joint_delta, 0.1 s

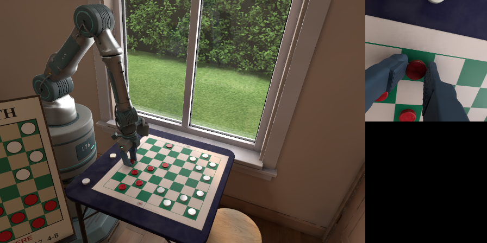R joints 7 36 132 32 14 -28, 420 -16 730, 1 13 -99, 18 98 13, 29. Torso joints 104. Base. Camera 856 -853 1484, -21 84 -50, 96 28 7

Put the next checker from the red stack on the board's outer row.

R499503503523492478515 B500500500
